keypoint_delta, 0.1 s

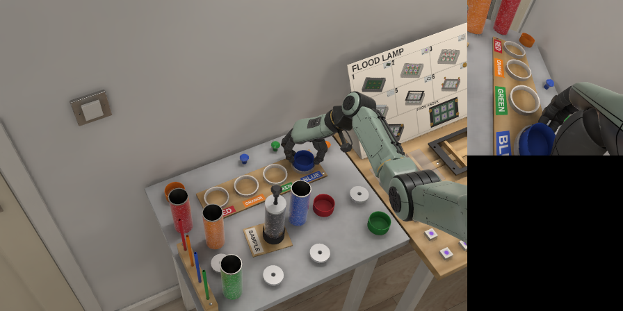R 177 1294 997, -1 100 0, -97 -1 26, 53, tips 20 19 149, 31 90 150, 8 90 150, -13 51 68. Camera 1339, -2 79 61, 100 2 0

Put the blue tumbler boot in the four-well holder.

R500504500486500503515500496t500512498i500494499m500494498r500500500
